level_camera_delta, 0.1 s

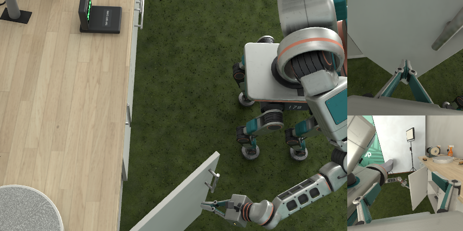R 205 1048 1174, 0 7 -100, -100 -8 -1, 144. L 176 1627 480, -72 63 30, 37 -1 93, 0. Camera 2196, 3 88 47, 100 -3 0

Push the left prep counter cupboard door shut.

R500500500500500500501 L466499529499500500501
